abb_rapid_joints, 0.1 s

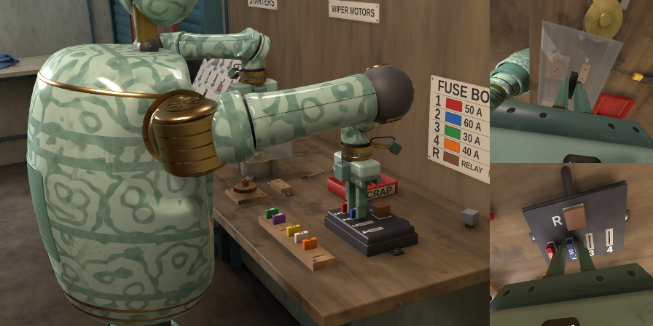R joints 106 12 -115 89 -104 80 -130, 487 -34 907, 0 0 -100, 0 -100 0, 24. L joints 112 69 -99 121 132 -111 -3, 409 319 1019, 0 0 -100, 100 0 0, 11. Torso joints 311. Base. Camera -183 -1094 1444, 35 88 -32, 92 -38 -5
T_ROB_R: MoveAbsJ [106.1,12.3,-114.5,88.8,-103.9,80.0,-129.9], vmax, fine, tool0;
T_ROB_R: g_MoveTo 23.7;
T_ROB_L: MoveAbsJ [112.1,69.2,-98.9,120.7,132.5,-111.4,-2.7], vmax, fine, tool0;
T_ROB_L: g_MoveTo 11.2;
Set_torso [311.2];
Set_base [0.0,0.0,0.0];

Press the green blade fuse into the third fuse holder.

T_ROB_R: MoveAbsJ [108.3,12.6,-113.7,89.7,-102.7,81.7,-130.5], vmax, fine, tool0;
T_ROB_L: MoveAbsJ [112.1,69.3,-98.9,120.7,132.5,-111.4,-2.7], vmax, fine, tool0;
T_ROB_L: g_MoveTo 0.0;
